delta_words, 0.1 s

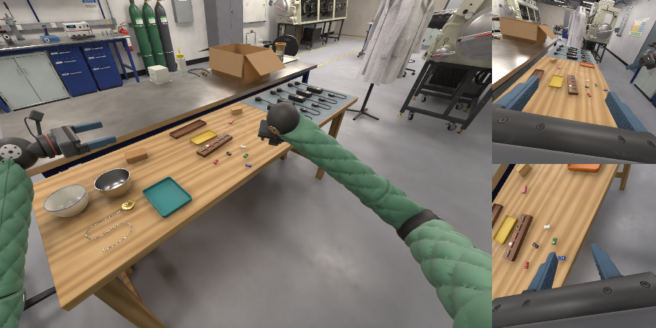R 97 409 645, -1 74 68, 98 14 -13, 56. L -459 337 571, 68 11 72, 72 4 -69, 110. Camera 588, 0 64 77, 100 0 0

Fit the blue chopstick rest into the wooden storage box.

R left 41 down 30 away 15 tipnear 5 cw 4 tipright 1 close 14 L right 0 tipaway 0
